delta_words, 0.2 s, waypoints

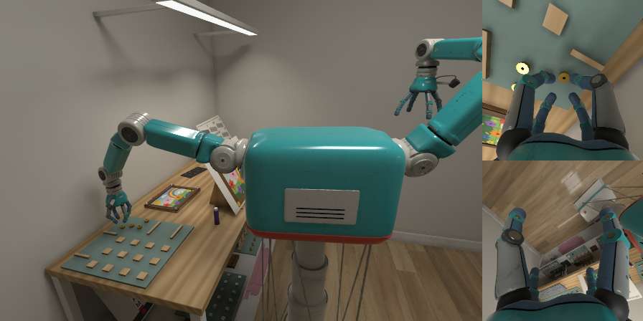R 646 189 943, 0 100 0, -99 0 14, 126, tips 0 -73 123, 72 0 123, 0 72 123, -72 0 123. L -540 594 939, 0 100 -1, -57 -1 -82, 34, tips 0 24 123, 23 0 123, 0 -24 123, -23 0 123. Base. Camera 654, -1 35 94, 100 4 0

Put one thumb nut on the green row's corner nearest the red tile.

R right 0 tipaway 0i500500500r500500500 L left 1 down 3 open 1t500501500i500500500m500500500r500500500 B500500500
